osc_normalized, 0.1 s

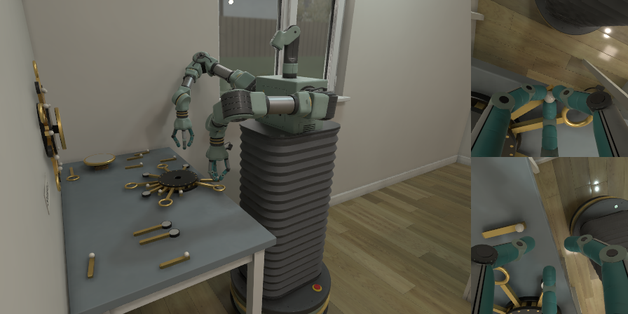R 362 -403 922, 0 0 -100, -68 73 0, 42, tips 0 -29 147, 25 15 146, -25 14 146. L 353 -49 875, 0 1 -100, -79 62 0, 9, tips 0 13 146, 11 -6 146, -10 -6 146. Base. Camera 893 987 1404, -49 -80 -35, -86 52 1

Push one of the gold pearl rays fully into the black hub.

[0.000, 0.000, 0.000, 0.000, 0.000, 0.000, 0.41, 0.000, 0.000, 0.000, 0.000, 0.000, 0.000, 0.000, 0.000, 0.000, 0.011, -0.007, -0.004, 0.000, 0.000, 0.000, 1.00, 0.000, 0.000, 0.000, 0.000, 0.000, 0.000, 0.000, 0.000, 0.000, 0.000, 0.000, 0.000]
